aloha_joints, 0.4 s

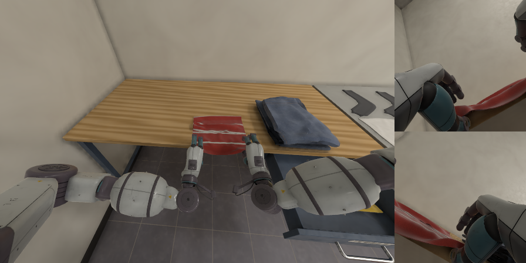R joints -60 133 37 129 -41 -98 129, 658 -191 825, 84 1 -54, 54 0 84, 42, tips 22 27 153, 30 89 155, 6 89 154. L joints 79 39 -99 122 -60 -93 100, 644 39 821, 91 1 -41, -41 0 -91, 42, tips 21 -27 153, 30 -89 155, 6 -90 154. Torso joints 376. Base. Head 5 45. Camera 235 7 1328, 70 6 -71, 9 -100 0
[1.387, 0.688, -1.730, 2.132, -1.049, -1.619, 1.746, 0.35, 0.021, -0.027, 0.153, 0.030, -0.089, 0.155, 0.006, -0.090, 0.154, -1.044, 2.322, 0.642, 2.246, -0.714, -1.708, 2.246, 0.35, 0.022, 0.027, 0.153, 0.030, 0.089, 0.155, 0.006, 0.089, 0.154, 0.376, 0.000, 0.000, 0.000, 0.087, 0.785]

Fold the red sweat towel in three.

[1.389, 0.688, -1.742, 2.134, -1.053, -1.629, 1.750, 0.25, 0.021, -0.034, 0.153, 0.030, -0.081, 0.155, 0.006, -0.083, 0.154, -1.053, 2.324, 0.640, 2.248, -0.718, -1.721, 2.239, 0.24, 0.022, 0.033, 0.153, 0.030, 0.081, 0.155, 0.006, 0.081, 0.154, 0.376, 0.000, 0.000, 0.000, 0.088, 0.785]
